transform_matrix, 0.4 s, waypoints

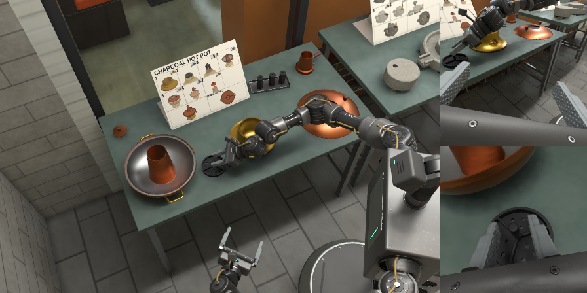R 748 -248 60, 81 10 -58, 12 -99 0, 38. L 542 133 207, -12 -97 -20, -97 16 -18, 110. Base. Camera 436 681 1623, 16 -53 -83, -97 -23 -4
right matrix: 0.571 0.122 0.812 0.748 0.069 -0.992 0.101 -0.248 0.818 -0.001 -0.575 0.060; gripper: 0.038
left matrix: -0.207 -0.971 -0.119 0.542 -0.176 0.157 -0.972 0.133 0.962 -0.180 -0.204 0.207; gripper: 0.110
base: 0.000 0.000 0.000

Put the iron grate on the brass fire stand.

right matrix: 0.573 0.123 0.810 0.768 0.070 -0.992 0.101 -0.245 0.816 -0.001 -0.578 0.037
left matrix: -0.207 -0.971 -0.119 0.542 -0.176 0.157 -0.972 0.133 0.962 -0.180 -0.203 0.207
